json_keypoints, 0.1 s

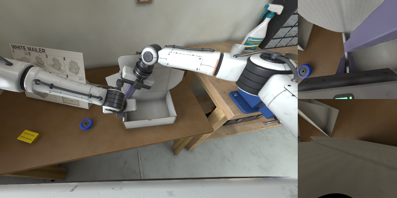R 492 105 119, -5 49 -87, 9 -87 -49, 0. L 470 117 38, 40 5 -91, 10 -100 -1, 8. Base. Head -1 53. Camera 144 -1 571, 60 -1 -80, -2 -100 0
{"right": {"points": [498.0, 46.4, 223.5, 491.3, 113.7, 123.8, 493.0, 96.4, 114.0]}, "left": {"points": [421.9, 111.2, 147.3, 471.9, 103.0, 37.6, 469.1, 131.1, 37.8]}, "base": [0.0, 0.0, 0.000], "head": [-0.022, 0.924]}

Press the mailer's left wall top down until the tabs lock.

{"right": {"points": [501.2, 52.9, 208.7, 494.4, 121.4, 109.9, 496.2, 104.2, 99.8]}, "left": {"points": [421.4, 110.4, 144.7, 472.5, 109.0, 35.7, 470.5, 128.9, 36.3]}}
